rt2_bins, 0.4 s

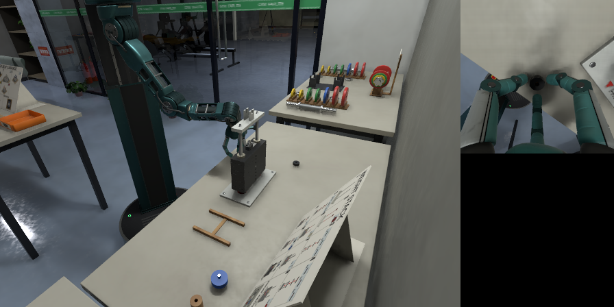R 367 349 28, 0 0 -100, 72 -69 0, 38, tips 0 -28 153, 23 13 153, -24 14 152. Base. Camera 1275 -117 636, -78 37 -51, 45 89 -4

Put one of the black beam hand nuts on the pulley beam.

0 128 128 120 128 128 128 188 128 128 128 128 128 128 128 128 128 128 128 128
